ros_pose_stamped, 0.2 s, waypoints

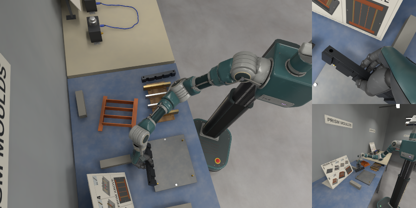R 462 -418 101, 0 68 -73, 54 -61 -58, 18, tips 16 31 124, 23 65 126, 3 63 125, -13 62 122, -28 59 109. Base. Camera 688 -409 1294, -42 -5 -91, -30 95 8
pose: {position: {x: 0.4618, y: -0.4182, z: 0.1008}, orientation: {x: -0.892, y: -0.263, z: -0.102, w: 0.353}}
gripper: {position: 0.0180}
thumb: {thumb_x: 0.0160, thumb_y: 0.0308, thumb_z: 0.1241}
index: {index_x: 0.0226, index_y: 0.0646, index_z: 0.1261}
middle: {middle_x: 0.0034, middle_y: 0.0631, middle_z: 0.1255}
ring: {ring_x: -0.0131, ring_y: 0.0617, ring_z: 0.1220}
little: {little_x: -0.0277, little_y: 0.0594, little_z: 0.1091}
base: {forward: 0.0000, left: 0.0000, turn_left: 0.000}

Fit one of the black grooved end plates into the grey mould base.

pose: {position: {x: 0.4620, y: -0.4143, z: 0.0794}, orientation: {x: -0.890, y: -0.270, z: -0.097, w: 0.355}}
gripper: {position: 0.0033}
thumb: {thumb_x: 0.0203, thumb_y: 0.0611, thumb_z: 0.1115}
index: {index_x: 0.0204, index_y: 0.0408, index_z: 0.1169}
middle: {middle_x: 0.0040, middle_y: 0.0517, middle_z: 0.1203}
ring: {ring_x: -0.0121, ring_y: 0.0569, ring_z: 0.1199}
little: {little_x: -0.0270, little_y: 0.0579, little_z: 0.1085}
